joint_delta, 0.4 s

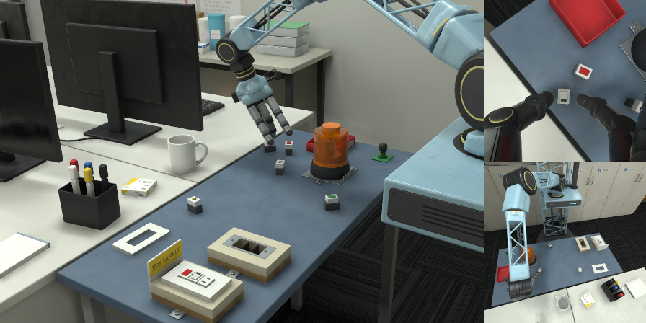R joints 31 66 25 64 -44 70 -139, 805 -333 79, -25 -25 -94, -79 61 5, 34, tips 0 -30 176, 30 122 159, 0 27 178, -30 122 159. Torso joints 483. Camera -152 989 685, 57 -71 -40, -79 -62 -4

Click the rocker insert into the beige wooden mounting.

R494527491492495481507501t500500500i500503497m500500500r500503497
